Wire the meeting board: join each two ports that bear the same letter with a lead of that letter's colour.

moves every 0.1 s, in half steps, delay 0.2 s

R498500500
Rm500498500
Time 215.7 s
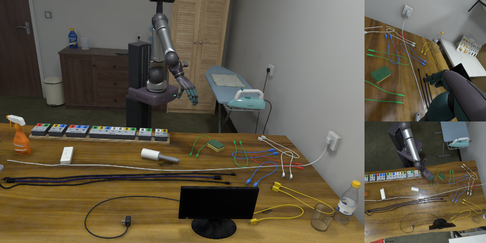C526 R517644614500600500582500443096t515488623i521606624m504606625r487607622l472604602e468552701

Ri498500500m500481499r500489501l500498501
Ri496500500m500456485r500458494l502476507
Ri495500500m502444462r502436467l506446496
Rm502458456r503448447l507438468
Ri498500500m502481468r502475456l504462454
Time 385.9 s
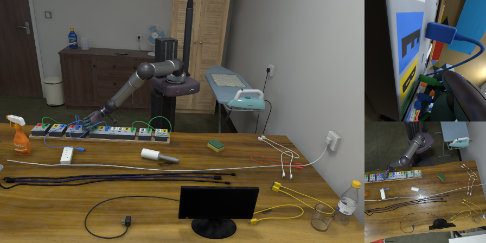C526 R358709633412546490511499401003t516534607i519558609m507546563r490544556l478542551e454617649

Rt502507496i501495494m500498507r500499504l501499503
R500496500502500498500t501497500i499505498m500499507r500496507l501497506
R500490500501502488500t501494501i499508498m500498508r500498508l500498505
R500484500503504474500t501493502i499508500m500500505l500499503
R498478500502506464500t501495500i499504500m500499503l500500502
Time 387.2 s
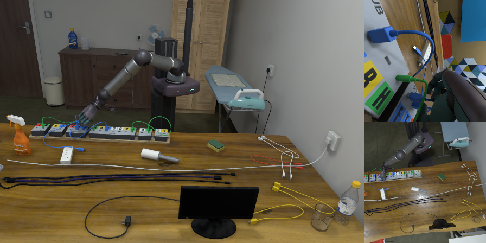C526 R358704633433574497504500400011t518528607i517565607m506543575r490540566l479539560e448599658

hold
hold
R500500502
hold
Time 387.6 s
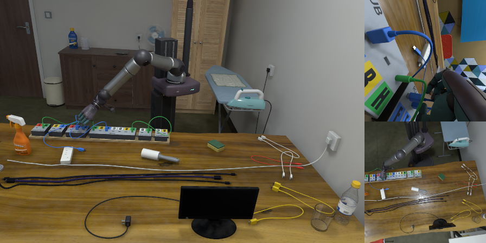C526 R358704633433574498504500400011t518529607i517565607m506543575r490540566l479539559e448599658

hold
hold
hold
Rm501500500
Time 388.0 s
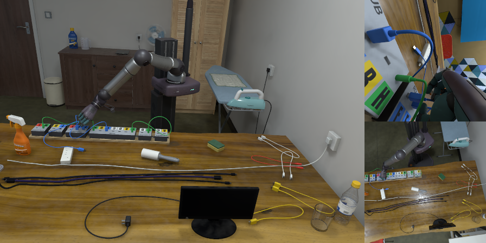C526 R358704633433574497504500400011t518529607i517565607m506543575r490540566l479539559e448599658

hold
hold
hold
R498498502t500504500i501496501
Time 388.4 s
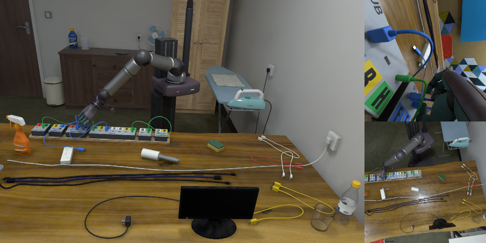C526 R358704633433574497504500400010t518529607i517565607m507543574r490540566l479539559e448599658

R496500502t500505500m499500500
R496500502i501495500
Ri500494500
Ri500494500
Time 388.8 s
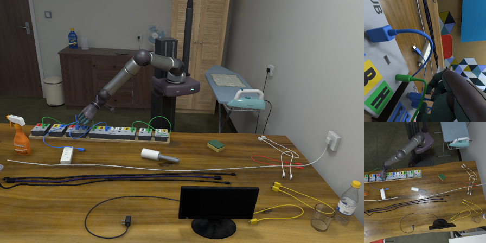C526 R357705633433574497504500400005t518532607i518562608m506543574r490540566l479539559e448600658

Rt500501500i500495500
Rt500502500i501494500
Rt500499499i500498499
Rt500504497i501494496m500500499r500500498l500500499
